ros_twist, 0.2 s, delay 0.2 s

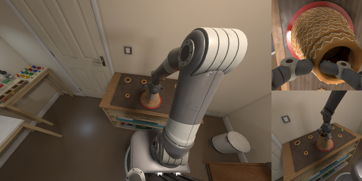R 506 -1 173, 14 -3 -99, 97 -20 14, 11, tips 0 -19 158, 30 95 176, 0 16 160, -30 94 176. Base. Camera 15 157 872, 61 0 -79, 0 -100 0

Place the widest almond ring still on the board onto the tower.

twist: {linear: {x: 0.000, y: 0.000, z: 0.014}, angular: {x: 0.00, y: 0.00, z: 0.00}}
gripper: {position: 0.018}
thumb: {thumb_x: 0.000, thumb_y: 0.000, thumb_z: 0.000}
index: {index_x: 0.000, index_y: 0.046, index_z: -0.032}
middle: {middle_x: 0.000, middle_y: 0.000, middle_z: 0.000}
ring: {ring_x: 0.000, ring_y: 0.051, ring_z: -0.037}
cmd_vel: {linear: {x: 0.000, y: 0.000}, angular: {z: 0.00}}
